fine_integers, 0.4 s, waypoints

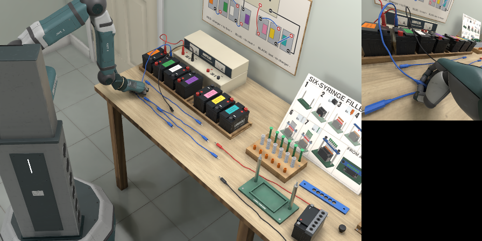R 282 -430 776, 46 -9 -88, -13 -99 3, 2, tips 18 33 105, 19 58 108, 6 44 74. Base. Camera -1459 -512 2226, 73 -5 -68, -5 -100 2
28155,-43037,77633,29887,-1877,7354,219,1775,3339,10547,1866,5764,10830,612,4351,7408,0,0,0

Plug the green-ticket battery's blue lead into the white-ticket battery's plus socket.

28229,-43087,77262,29892,-1859,7370,0,1825,3749,10447,1960,5216,10509,616,4363,6973,15,0,5
